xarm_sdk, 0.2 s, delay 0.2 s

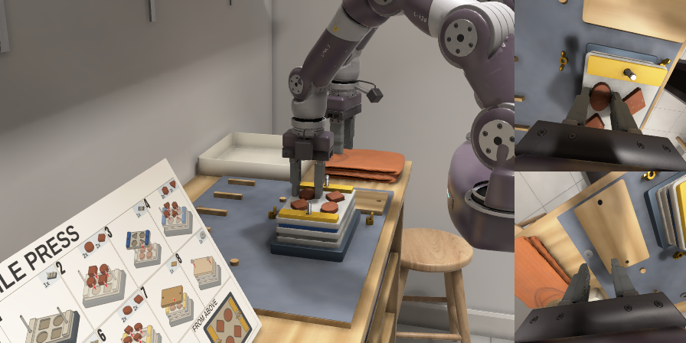R 397 -251 132, 0 0 -100, 30 95 -1, 38. L 429 -31 96, 0 1 -100, -100 1 0, 37. Base. Camera 151 1191 548, 29 -91 -31, -95 -30 -1
right.set_servo_cartesian([397.5, -251.3, 132.5, -179.7, -0.1, 162.7])
right.set_gripper_position(344)
left.set_servo_cartesian([428.5, -31.4, 95.9, -180.0, 0.4, -90.4])
left.set_gripper_position(336)
base.move(0.0, 0.0, 0.0)

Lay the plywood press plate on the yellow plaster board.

right.set_servo_cartesian([403.7, -247.9, 128.4, -179.7, -0.2, 169.5])
left.set_servo_cartesian([428.6, -31.4, 96.1, -179.9, 0.4, -90.4])
base.move(0.1, 0.0, 0.0)
